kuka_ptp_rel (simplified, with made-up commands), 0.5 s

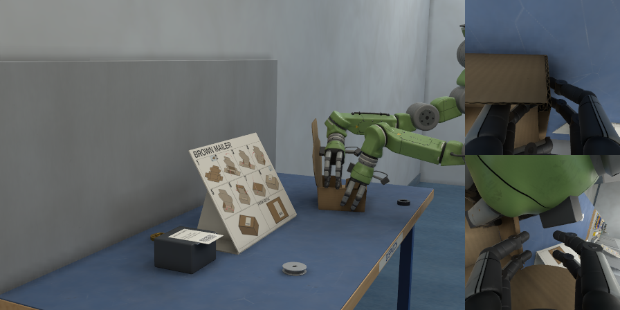R joints -15 9 49 34 75 -94 -50, 560 117 950, 3 74 -67, 0 67 74, 37, tips 18 -28 147, 18 25 147, -18 25 146, -18 -27 148. L joints -16 -20 46 75 24 -97 -45, 505 96 864, 36 -1 -93, 2 100 0, 6, tips 18 12 144, 18 -10 144, -18 -9 144, -18 12 144. Torso joints 780. Base. Camera 499 2014 1350, 20 -96 -17, -98 -21 0

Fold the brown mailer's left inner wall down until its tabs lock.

R: PTP_REL {A1 0.97, A2 -6.57, A3 13.92, A4 3.38, A5 -3.75, A6 -14.91, A7 14.33}
R: GRIP(22.7)
R: SET_thumb({thumb_x 1.6, thumb_y 41.5, thumb_z -3.5})
R: SET_index({index_x 0.0, index_y -24.5, index_z -6.9})
R: SET_middle({middle_x 0.0, middle_y -25.6, middle_z -6.9})
R: SET_ring({ring_x 0.0, ring_y 59.9, ring_z -1.8})
L: PTP_REL {A1 -0.16, A2 -0.98, A3 0.27, A4 0.94, A5 -0.13, A6 0.03, A7 0.14}
L: GRIP(19.8)
L: SET_thumb({thumb_x -0.1, thumb_y 9.8, thumb_z 1.2})
L: SET_index({index_x 0.0, index_y -12.5, index_z 1.8})
L: SET_middle({middle_x 0.0, middle_y -13.0, middle_z 1.8})
L: SET_ring({ring_x 0.0, ring_y 9.3, ring_z 1.1})
SET_torso({t1 0.9})
SET_base({forward 0.4, left 0.1, turn_left -0.04})
